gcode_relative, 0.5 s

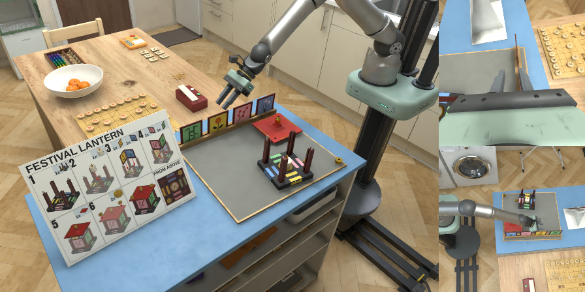R 777 -152 162, 73 -3 -68, -5 -100 0, 30. Base. Camera 1401 706 858, -44 -62 -65, -82 58 1

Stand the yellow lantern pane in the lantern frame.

G91 G1 X0.4 Y-0.2 Z-19.6 A0.0 B0.2 C0.2 S30.0
